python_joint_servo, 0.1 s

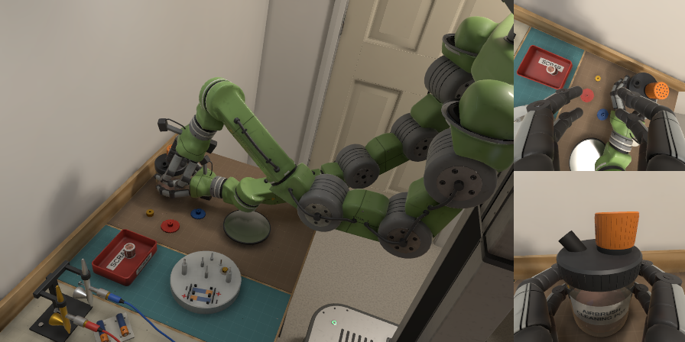R joints -32 17 28 36 78 39 -3, 746 51 56, 99 -4 -12, -4 -100 0, 73, tips 18 -44 147, 18 45 146, -18 46 146, -18 -45 146. L joints -3 14 58 58 132 130 -113, 661 171 184, 43 -1 -90, 32 -93 16, 50, tips 18 33 146, 18 -33 147, -18 -33 147, -18 33 147. Torso joints 646. Base. Camera 264 901 828, 20 -77 -60, -93 -34 12
right.servo_j([-0.556, 0.298, 0.480, 0.627, 1.358, 0.687, -0.055])
right.gripper.move(0.073)
right.move_thumb(0.018, -0.044, 0.147)
right.move_index(0.018, 0.045, 0.146)
right.move_middle(-0.018, 0.046, 0.146)
right.move_ring(-0.018, -0.045, 0.146)
left.servo_j([-0.056, 0.237, 1.011, 1.010, 2.301, 2.271, -1.976])
left.gripper.move(0.050)
left.move_thumb(0.018, 0.033, 0.146)
left.move_index(0.018, -0.033, 0.147)
left.move_middle(-0.018, -0.033, 0.147)
left.move_ring(-0.018, 0.033, 0.147)
torso.move(0.646)
base.move(0.000, 0.000, 0.000)

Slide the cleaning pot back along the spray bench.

right.servo_j([-0.541, 0.387, 0.409, 0.583, 1.324, 0.668, -0.004])
right.gripper.move(0.058)
right.move_thumb(0.018, -0.014, 0.141)
right.move_index(0.020, 0.000, 0.133)
right.move_middle(-0.016, 0.001, 0.134)
right.move_ring(-0.016, 0.000, 0.132)
left.servo_j([-0.015, 0.167, 1.015, 1.102, 2.357, 2.202, -1.998])
left.move_thumb(0.019, 0.033, 0.146)
left.move_middle(-0.018, -0.034, 0.147)
left.move_ring(-0.018, 0.034, 0.147)
